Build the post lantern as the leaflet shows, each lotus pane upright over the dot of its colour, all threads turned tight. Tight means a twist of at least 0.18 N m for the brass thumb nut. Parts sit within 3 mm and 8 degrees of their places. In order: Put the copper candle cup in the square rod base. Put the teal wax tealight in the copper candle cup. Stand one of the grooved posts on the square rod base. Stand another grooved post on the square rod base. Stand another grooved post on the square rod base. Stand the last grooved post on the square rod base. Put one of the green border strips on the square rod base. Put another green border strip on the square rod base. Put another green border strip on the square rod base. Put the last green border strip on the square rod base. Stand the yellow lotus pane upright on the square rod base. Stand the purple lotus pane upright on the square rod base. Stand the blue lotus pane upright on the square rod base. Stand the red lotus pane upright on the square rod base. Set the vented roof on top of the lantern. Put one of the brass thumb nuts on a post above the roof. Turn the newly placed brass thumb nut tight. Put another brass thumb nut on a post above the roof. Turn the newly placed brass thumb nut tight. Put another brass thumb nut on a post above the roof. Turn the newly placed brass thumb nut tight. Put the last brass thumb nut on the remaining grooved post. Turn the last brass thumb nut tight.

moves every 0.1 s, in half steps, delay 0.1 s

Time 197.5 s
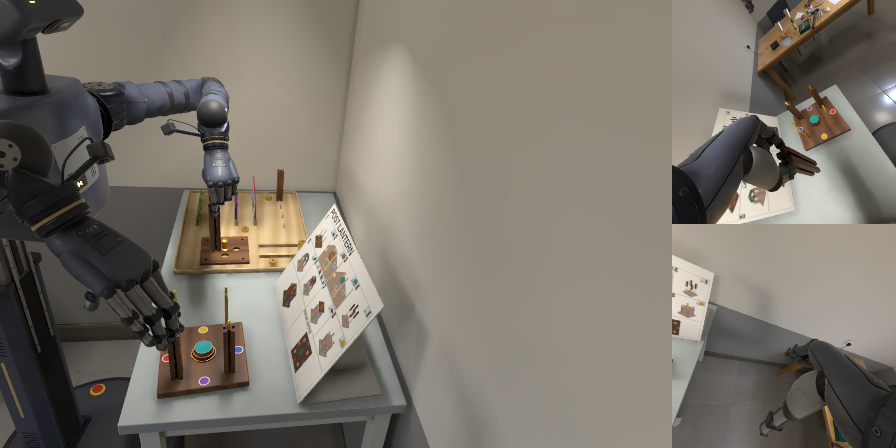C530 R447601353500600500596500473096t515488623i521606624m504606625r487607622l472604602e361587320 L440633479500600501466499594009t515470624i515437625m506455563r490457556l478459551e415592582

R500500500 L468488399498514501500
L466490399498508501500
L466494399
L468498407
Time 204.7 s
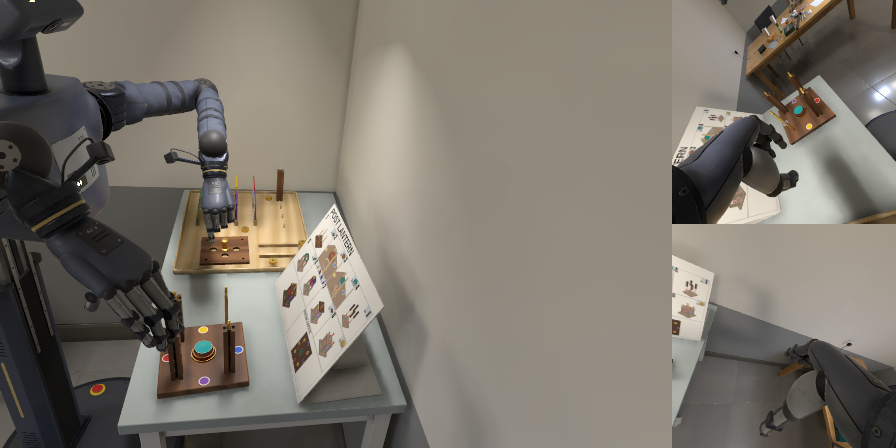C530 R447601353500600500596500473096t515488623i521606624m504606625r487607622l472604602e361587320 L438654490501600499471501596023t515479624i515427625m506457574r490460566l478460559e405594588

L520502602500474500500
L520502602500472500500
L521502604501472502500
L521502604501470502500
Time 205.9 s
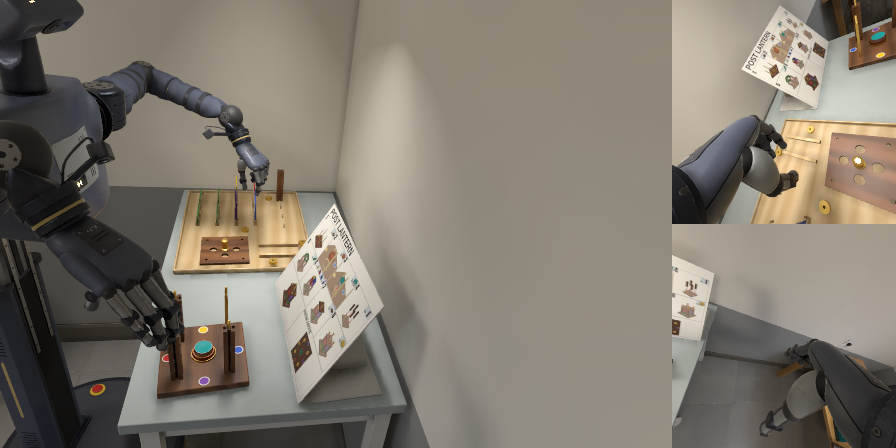C530 R447601353500600500596500473096t515488623i521606624m504606625r487607622l472604602e361587320 L451654555500600499420501560023t515479624i515427625m506457574r490460566l478460559e359589598

L521502604500466500500
L521504604502468499500
L521504604502468499500
L523504604500468500500
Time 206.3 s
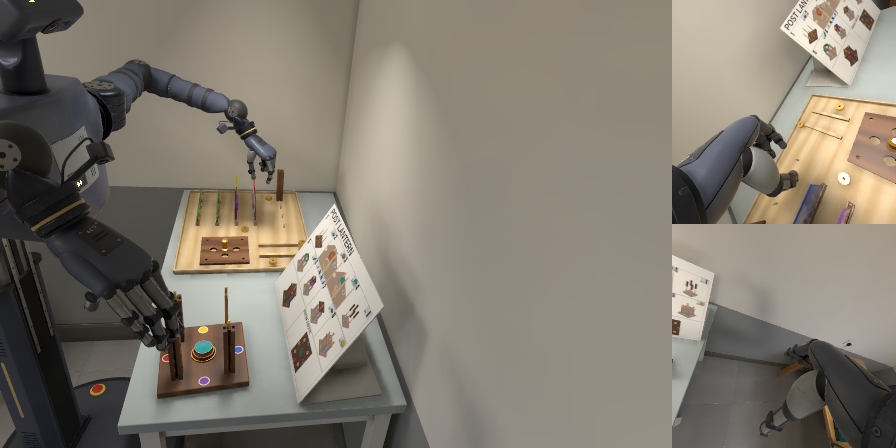C530 R447601353500600500596500473096t515488623i521606624m504606625r487607622l472604602e361587320 L455655581500600500406500535023t515479624i515427625m506457574r490460566l478460559e357589597

L521506604500468500500
L521508604502470499500
L521508604502472499500
L521510604502472499500
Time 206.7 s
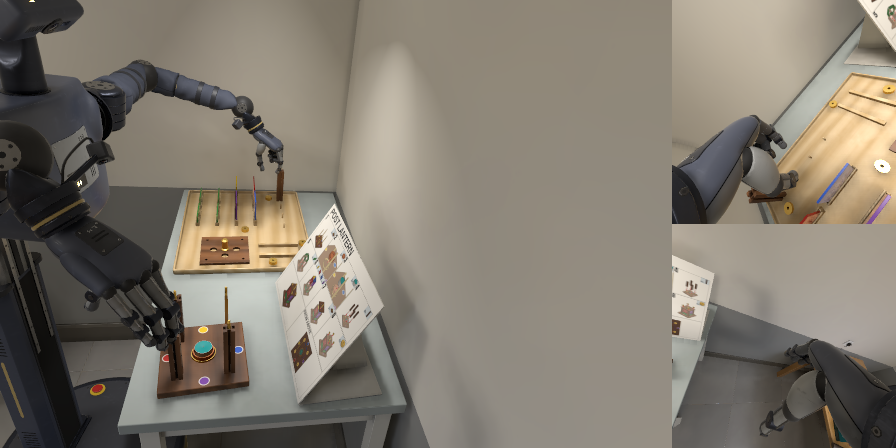C530 R447601353500600500596500473096t515488623i521606624m504606625r487607622l472604602e361587320 L459656601500600499401500515023t515479624i515427625m506457574r490460566l478460559e360589598

L520514602502472499500
L521520598502474499500
L518526584502478499500
L513528567502482499500
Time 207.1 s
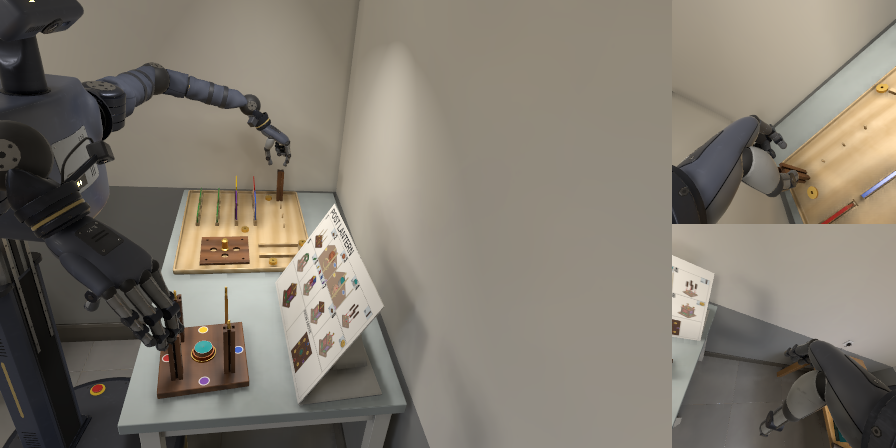C530 R447601353500600500596500473096t515488623i521606624m504606625r487607622l472604602e361587320 L464659624500600499400500494023t515479624i515427625m506457574r490460566l478460559e369590598

L509528543502488499500
L506524521502492499500
L500514506
hold
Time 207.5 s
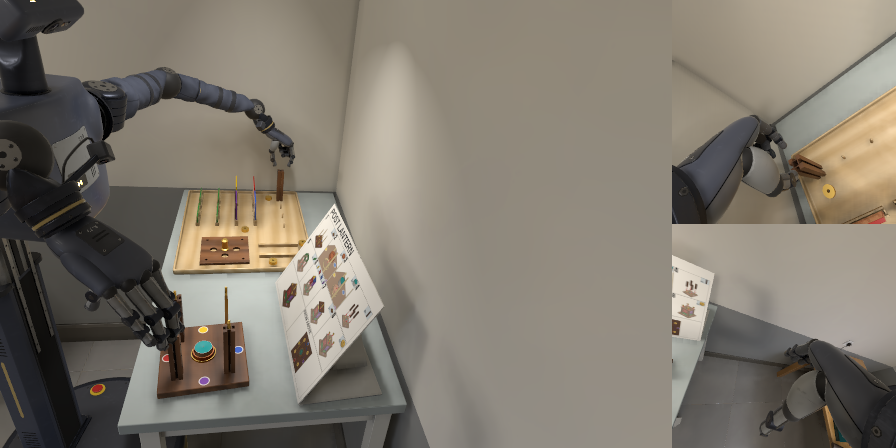C530 R447601353500600500596500473096t515488623i521606624m504606625r487607622l472604602e361587320 L466665637500600500402500482023t515479624i515427625m506457574r490460566l478460559e377592597

hold
L500500500
L500502500
L499512498
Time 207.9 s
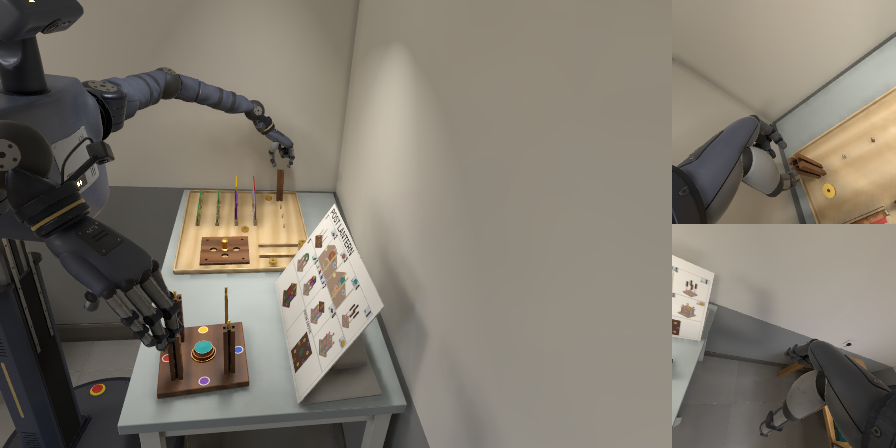C530 R447601353500600500596500473096t515488623i521606624m504606625r487607622l472604602e361587320 L466666637500600500402500481023t515479624i515427625m506457574r490460566l478460559e377592597

L497524497498500501500
L496530499
L498528501t500497500i500503500
L498522501t500495500i500504500
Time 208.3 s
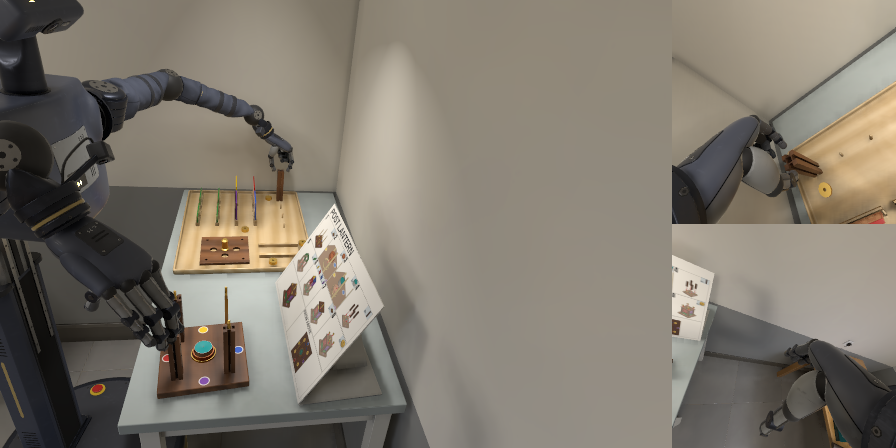C530 R447601353500600500596500473096t515488623i521606624m504606625r487607622l472604602e361587320 L466671637500600499402500481023t515479624i515427625m506457574r490460566l478460559e378593597

L499518498t500498500i500503500
Lt500496499i500504499
L500502500t500501500i499500500
Li500499500
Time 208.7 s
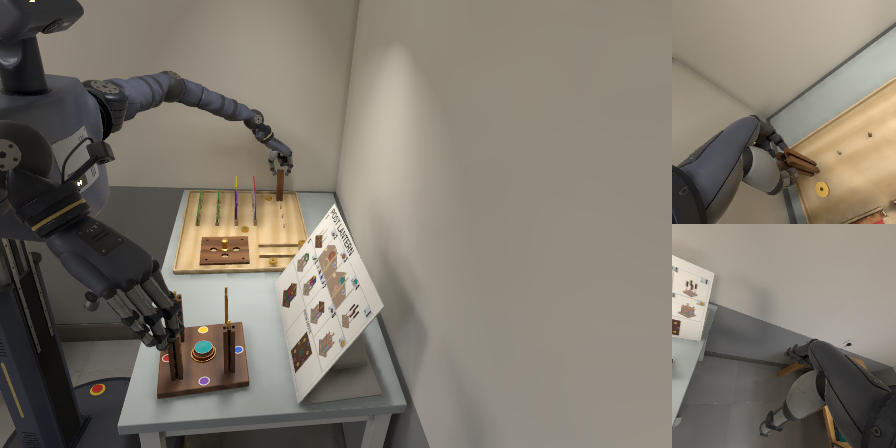C530 R447601353500600500596500473096t515488623i521606624m504606625r487607622l472604602e361587320 L466674636500600499402500481017t515476624i515430625m506457574r490460566l478460559e379594597

Lt500498501i500503501
Lt500496500
Li500505500
Lt500495500i500507500
Li500507499
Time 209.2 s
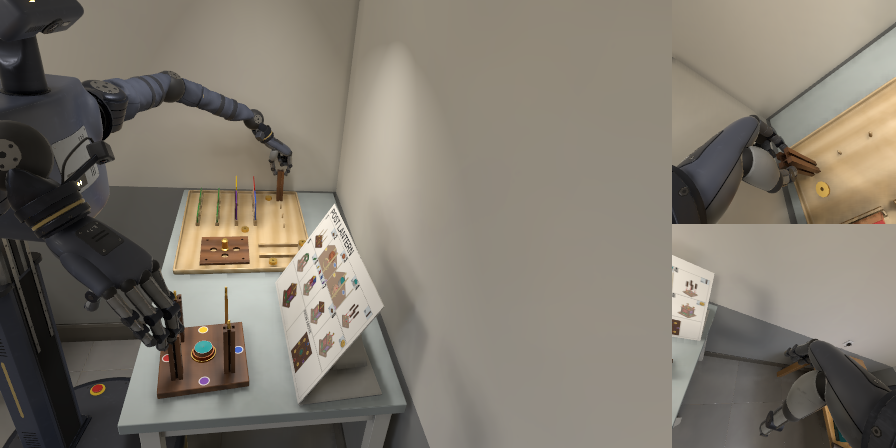C530 R447601353500600500596500473096t515488623i521606624m504606625r487607622l472604602e361587320 L466674636500600499402500481013t515473624i515434626m506457574r490460566l478460559e379594597

Lt500501500i500502499
Lt501495498i501506498r500500499
Lt501489497i502510497m500500497r500500497l501500498
Lt501484496i502513496
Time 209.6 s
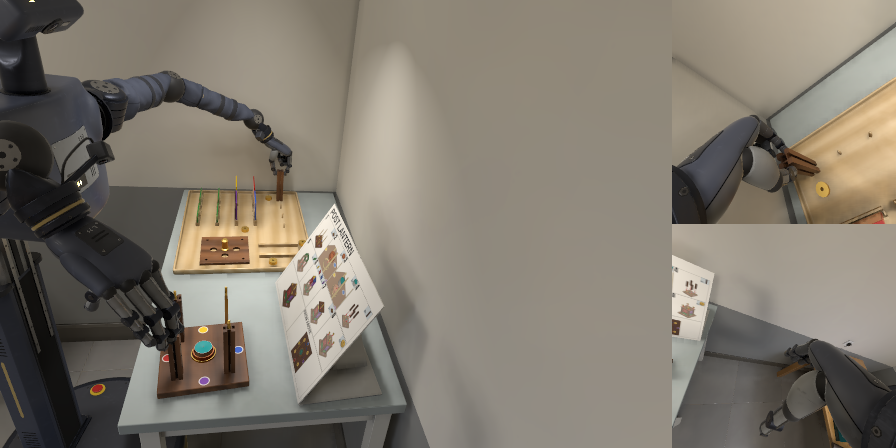C530 R447601353500600500596500473096t515488623i521606624m504606625r487607622l472604602e361587320 L466674636500600499402500481011t515473624i515437625m506457574r490460566l478460559e379594597

Lt501486496i502513496m500500497r500500497l501500497
Lt501486496i502514496m500500497r500500497
Lm500500497l501500498
Lm500500497r500500497l500500498
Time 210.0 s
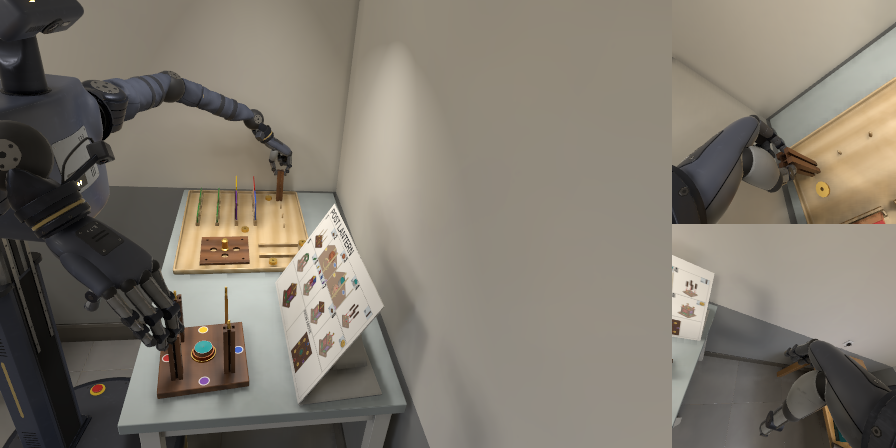C530 R447601353500600500596500473096t515488623i521606624m504606625r487607622l472604602e361587320 L466674636500600499402500481009t515470624i516437625m507457570r490460562l479460556e379594597

hold
Lm500500497r500499497l500500498
L500488500
L500466500m500500497r500499498l500499498
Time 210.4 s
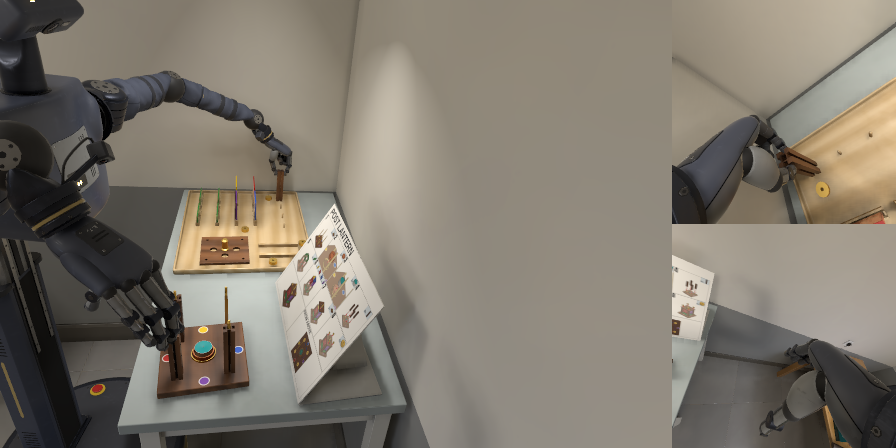C530 R447601353500600500596500473096t515488623i521606624m504606625r487607622l472604602e361587320 L466674636500600499402500481009t515471624i516438625m507456567r490460559l479460554e379594597

L499450496
L499450488501502502500m500499498r499499499l500499498
L497454466500508500500
L497460433500514500500
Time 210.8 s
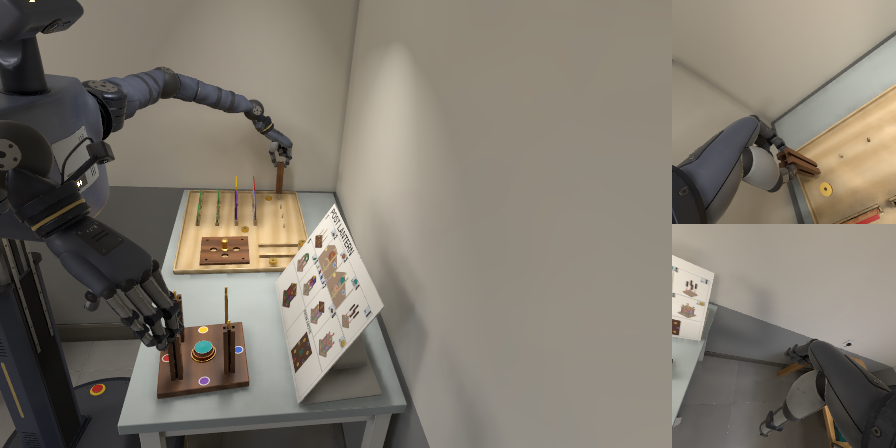C530 R447601353500600500596500473096t515488623i521606624m504606625r487607622l472604602e361587320 L466664635500600500402500482009t515471624i516438626m507456564r490459557l478459552e376592597

L495464408500518500500m500499499r500499499l500499499
L494468396500520500500
L493472394498522501500
L493474392498524501500
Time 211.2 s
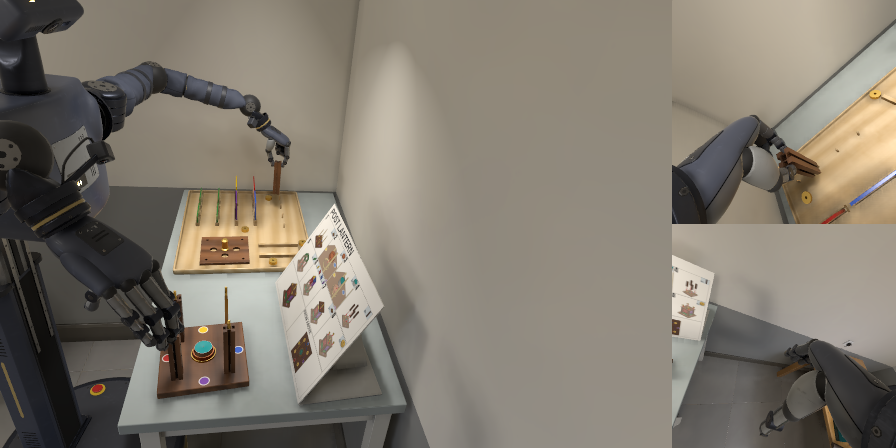C530 R447601353500600500596500473096t515488623i521606624m504606625r487607622l472604602e361587320 L464657615500600500400500496010t515471624i516438626m507455563r490458556l478458551e366589598

L495476392498524501500
L495478392498524501500
L493480392498524501500
L494478390498526501500
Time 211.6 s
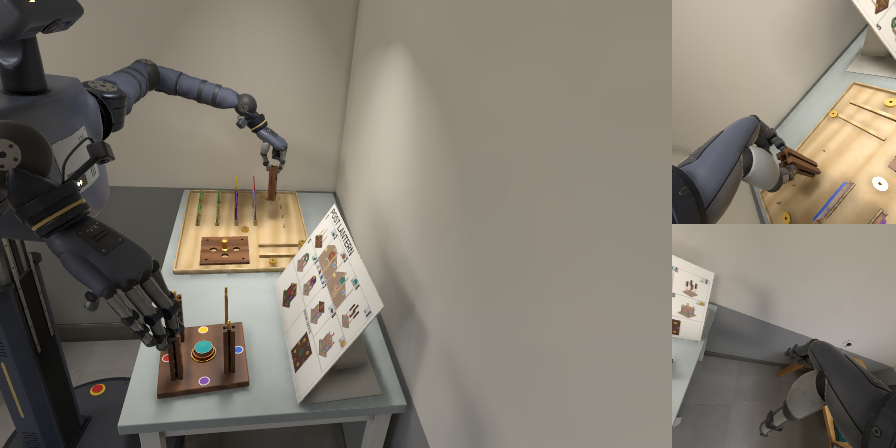C530 R447601353500600500596500473096t515488623i521606624m504606625r487607622l472604602e361587320 L463652591500600500401500514010t515471624i516437626m507455563r490458556l478458551e362588598

L494478390500526500500
L495480392500526500500
L493480392498528501500
L492480390498528501500
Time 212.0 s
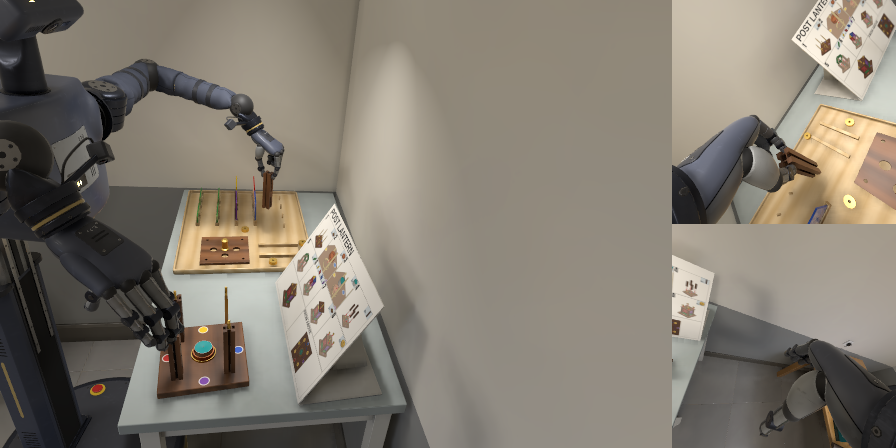C530 R447601353500600500596500473096t515488623i521606624m504606625r487607622l472604602e361587320 L462647567500600500406500533010t515471624i516437626m507455563r490458556l478458551e363588598

L494480390498528501500
L495480392498528501500
L495480392500526500500
L493480392500526500500
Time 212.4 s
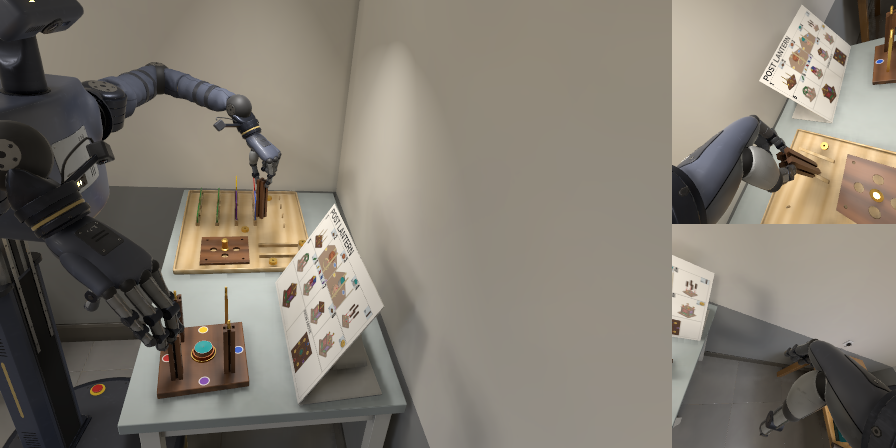C530 R447601353500600500596500473096t515488623i521606624m504606625r487607622l472604602e361587320 L461643544500600500415500552010t515471624i516437626m507455563r490458556l478458551e371589598

Re500502500 L493478392498528501500e567502489
L495478392498528501500e575498487
L494480390500528500500e583500478
L492482390500526500500e586498474
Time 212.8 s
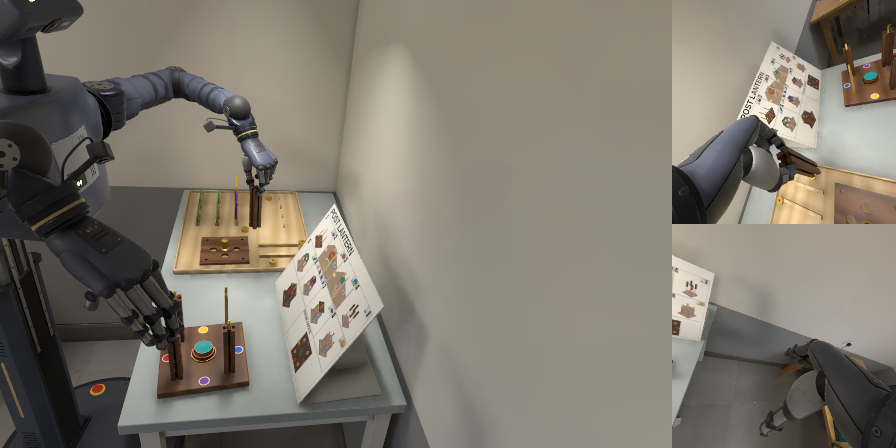C530 R447601353500600500596500473096t515488623i521606624m504606625r487607622l472604602e361587320 L459638520500600500427500568010t515471624i516437626m507455563r490458556l478458551e385590596

L492480390498526501500
L493480392498526501500
L493482392500526500500
L495482392500524500500
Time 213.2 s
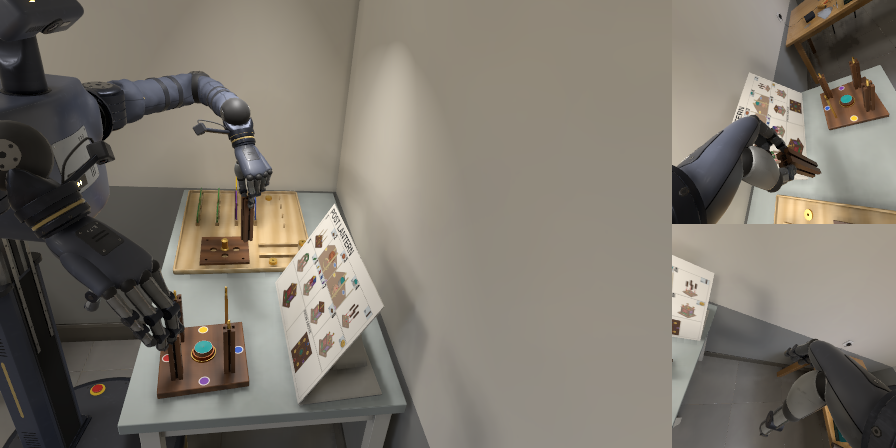C530 R447601353500600500596500473096t515488623i521606624m504606625r487607622l472604602e361587320 L458635499499600500440500580010t515471624i516437626m507455563r490458556l478458551e405590588

L494484390498524501500
L492484390498524499500e584490427
L492486390499522498500e577486422
L492488390499522498500t503486496r500499500e573490413
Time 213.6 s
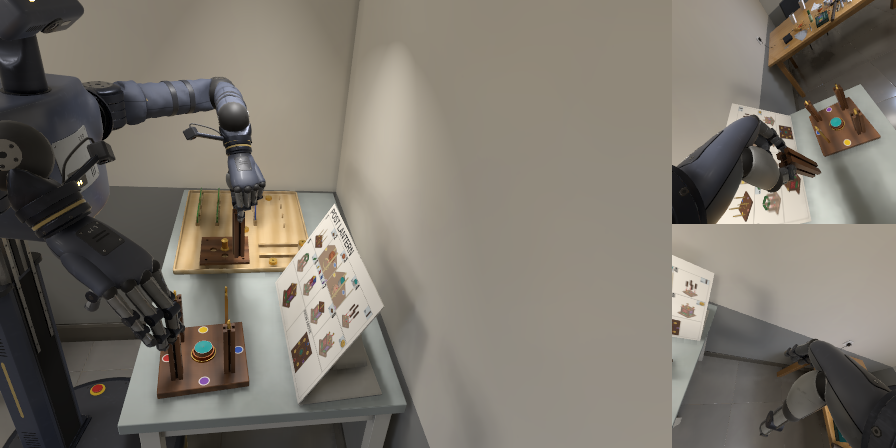C530 R447601353500600500596500473096t515488623i521606624m504606625r487607622l472604602e361587320 L456631472500600500458500591010t515471624i516437626m507455563r490458556l478458551e424589574

L492492399500520500500e562496414
L493498411498516501500e548496422
Re498498501 L495506433498512501500e530502441
L496512460498508499500
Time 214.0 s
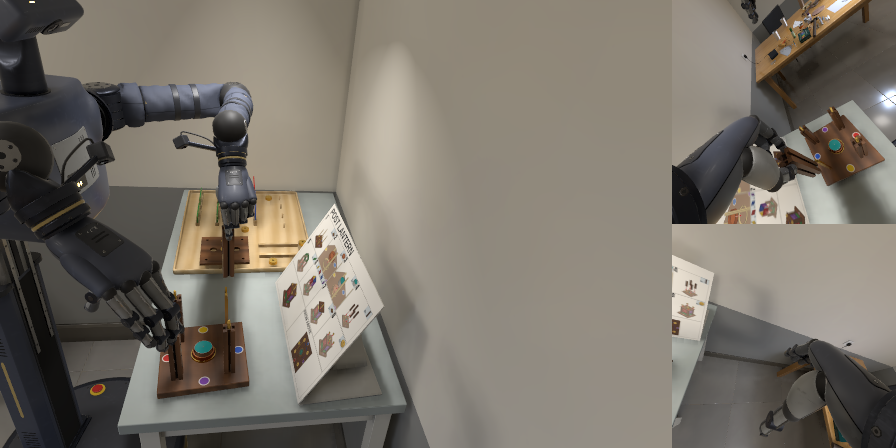C530 R447601353500600500596500473096t515488623i521606624m504606625r487607622l472604602e361587320 L455630451499600500471500596010t516471624i516437626m507455563r490457556l478458551e438587556

L499510482498504499500
L499506496
Lt501486496
hold
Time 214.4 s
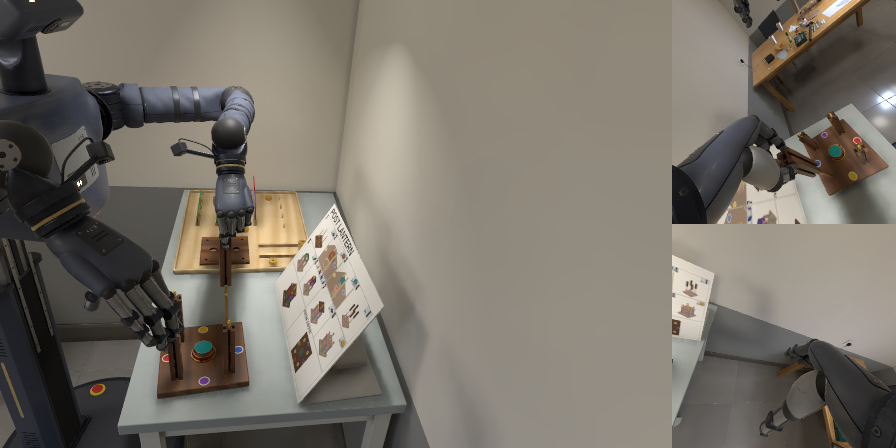C530 R447601353500600500596500473096t515488623i521606624m504606625r487607622l472604602e361587320 L455632447500600499473501596010t516471624i516437626m507455563r490457556l478458551e441589550

L500500500
hold
hold
L499502502500502500500
L499506502499506498500
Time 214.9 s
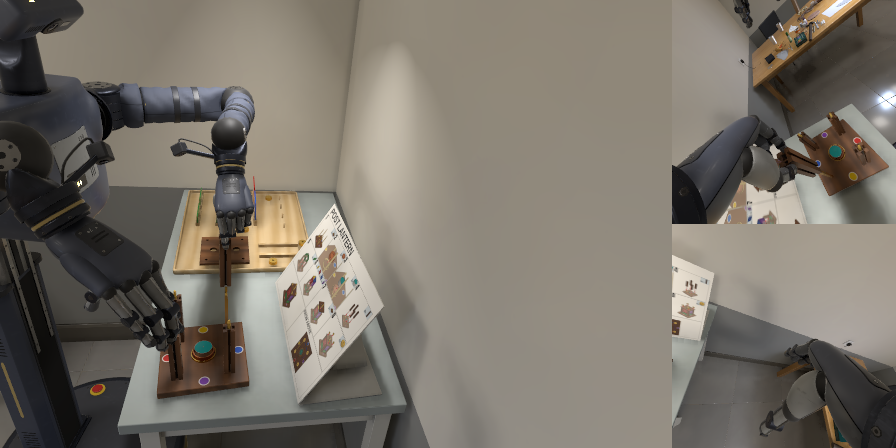C530 R447601353500600500596500473096t515488623i521606624m504606625r487607622l472604602e361587320 L455632447500600499473501596010t516471624i516437626m507455563r490457556l478458551e441589551

L499510502499506498500
L498510501
L500510500t500486496
L500510500
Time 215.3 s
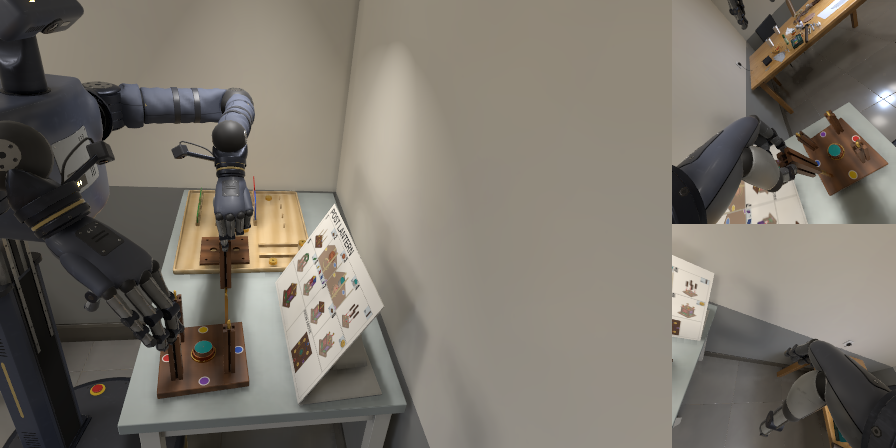C530 R447601353500600500596500473096t515488623i521606624m504606625r487607622l472604602e361587320 L455633447501600499477501597010t516471624i516437626m507455563r490457556l478458551e440590551

L500510500
L500510500
L498508501
hold
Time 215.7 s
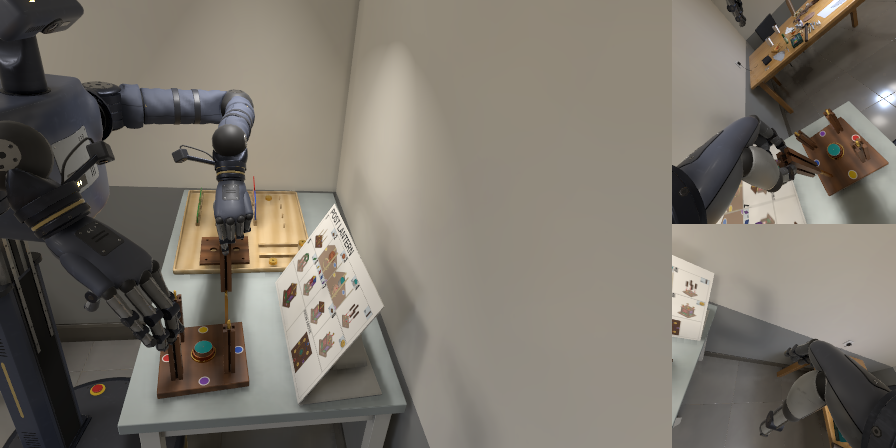C530 R447601353500600500596500473096t515488623i521606624m504606625r487607622l472604602e361587320 L455636447501600499477501597010t515470624i516437626m507455563r490457556l478458551e440591551

hold
hold
L501514502499500498500
L501528502
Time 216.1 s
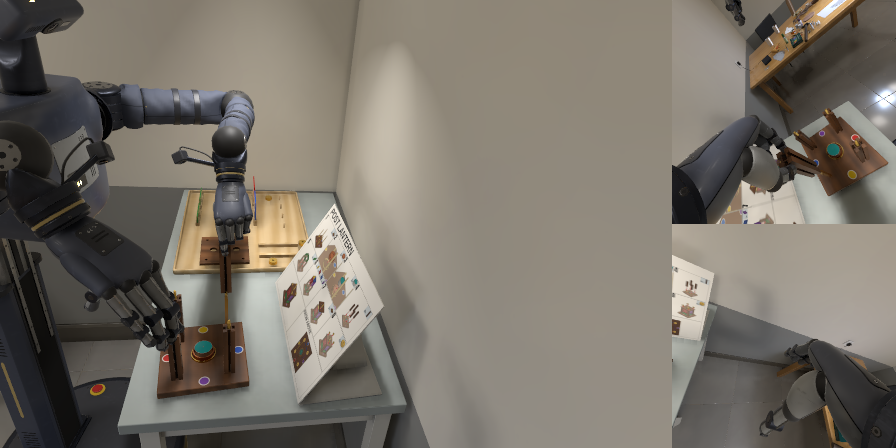C530 R447601353500600500596500473096t515488623i521606624m504606625r487607622l472604602e361587320 L455636447501600499477501597010t515470624i516437626m507455563r490457556l478458551e440592551

L501530502
L500526500
L500536500
L500550500
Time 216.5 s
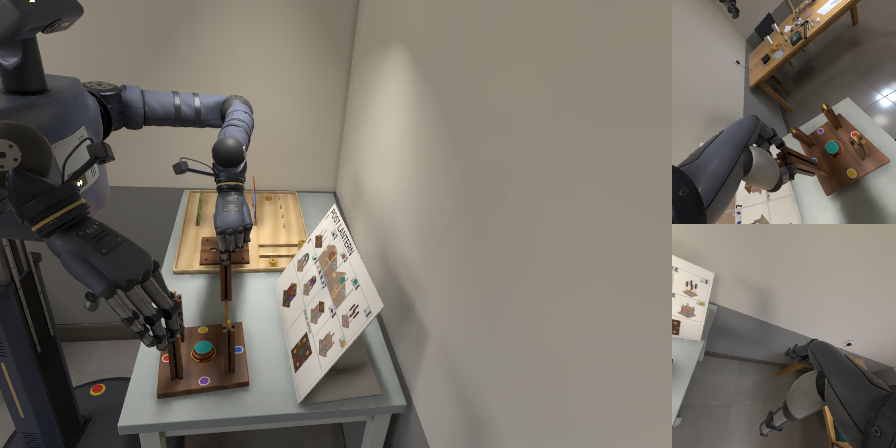C530 R447601353500600500596500473096t515488623i521606624m504606625r487607622l472604602e361587320 L455642448501600499477502597010t515470624i516437626m507455563r490457556l478458551e440595551

L501564502
L501570502e496532499
L498572501
L498570501
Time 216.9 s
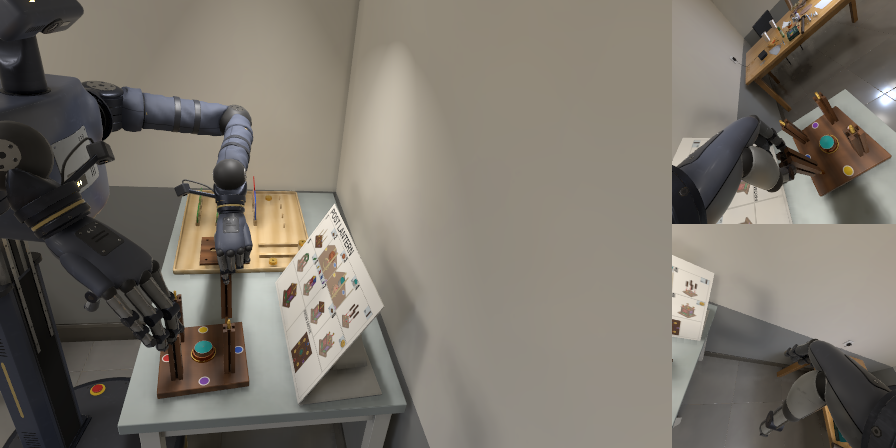C530 R447601353500600500596500473096t515488623i521606624m504606625r487607622l472604602e361587320 L455655448501600499477502597009t515470624i516437626m507455563r490457556l478458551e439602551

L499560502
L501544502
L501530502
L499520502t501490498i502511497
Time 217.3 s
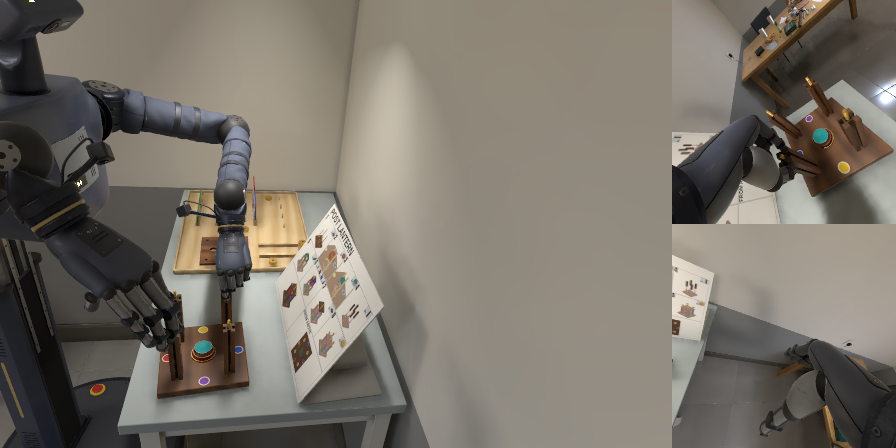C530 R447601353500600500596500473096t515488623i521606624m504606625r487607622l472604602e361587320 L455669447501600499477502597009t515470624i516437626m507455563r490457556l478458551e438609550

L499510502t500497499i500504499
Lt500501500i500499500
Lt500502500i500498500
Lt500503500i500497500
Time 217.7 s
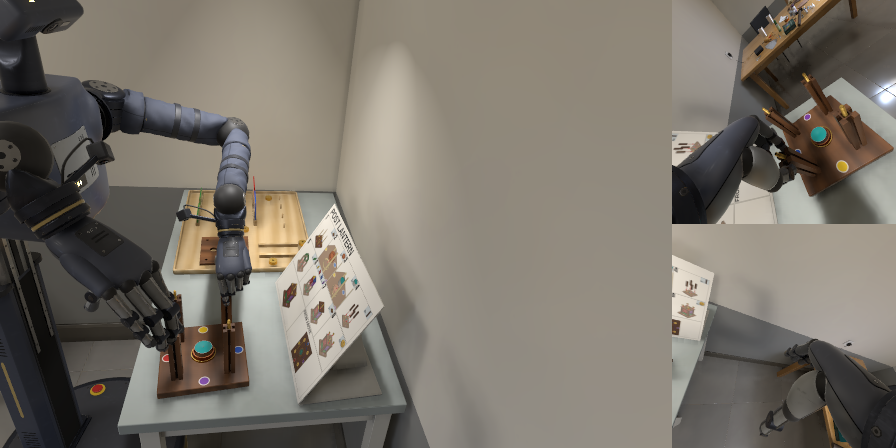C530 R447601353500600500596500473096t515488623i521606624m504606625r487607622l472604602e361587320 L455670448501600499477502597011t515471624i515436626m507455563r490457556l478458551e438610550

Lt500505500i500497500
L500500500t500505500i500494499m500501505r500502503l500502504
Lt500504500m500502507r500503504l500501503
Li500497499m500502507r500502506l501502506
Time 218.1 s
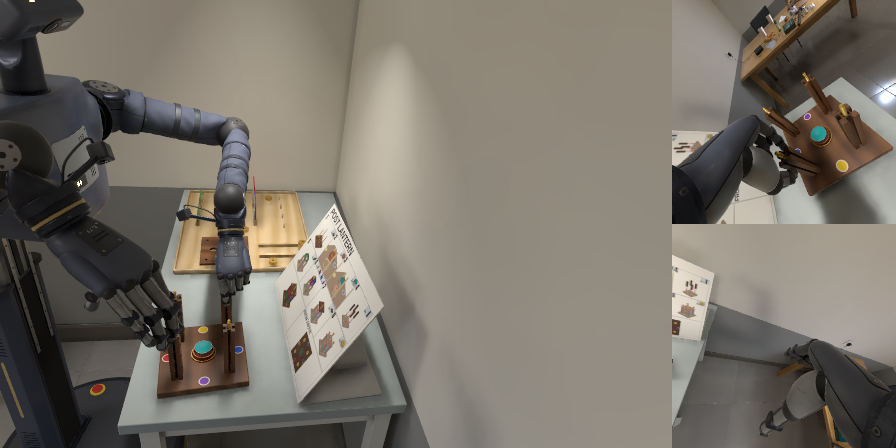C530 R447601353500600500596500473096t515488623i521606624m504606625r487607622l472604602e361587320 L455671448501600499477502597018t515476624i516430625m507455565r490458558l478459552e438610550

Lm500500506l501501503
Lm499500505l500500502
Lr500500502l500500502
Lr500500502
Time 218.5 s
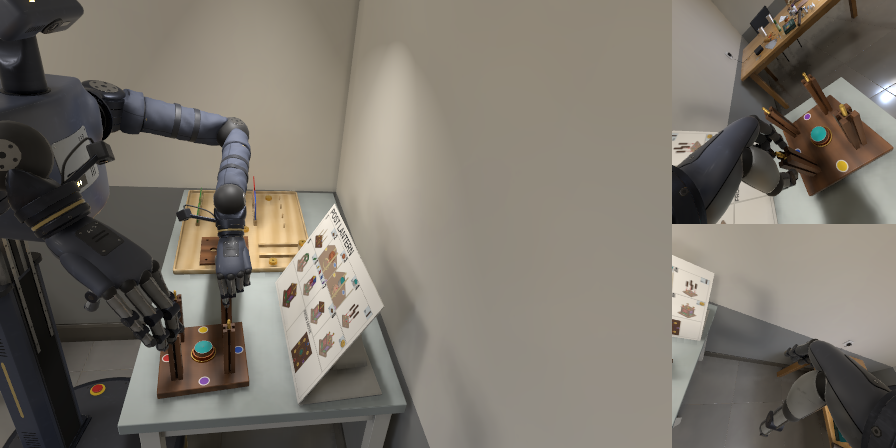C530 R447601353500600500596500473096t515488623i521606624m504606625r487607622l472604602e361587320 L455671448501600499477502597020t515477624i516428625m506457573r490460562l478460556e438610550

Lr500500502
Lr500500502l501500502
L500496500r500500502
L500476500
L500454500t500497500i499502500
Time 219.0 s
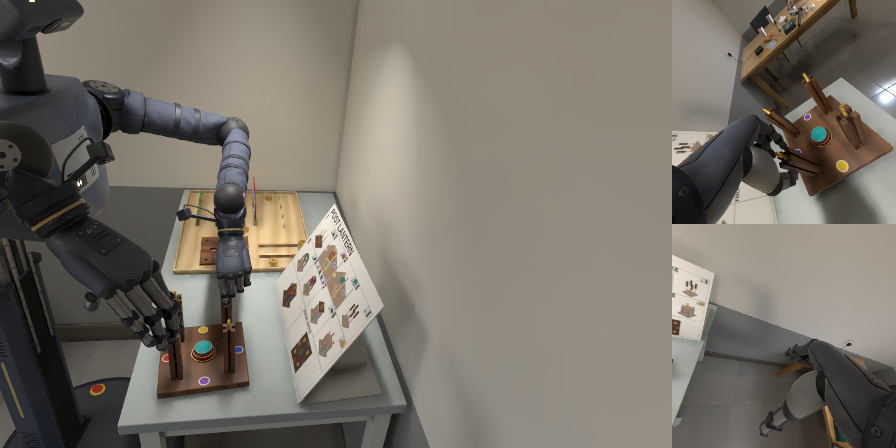C530 R447601353500600500596500473096t515488623i521606624m504606625r487607622l472604602e361587320 L455670448501600499477502597020t515477624i516428625m506457574r490460566l479461559e438610550

L500444500t500496500
L499444504500502500500i500503500
L492458525500508500500t500497500i500503500e495466522
L486474551500514500500t500497500i500503500
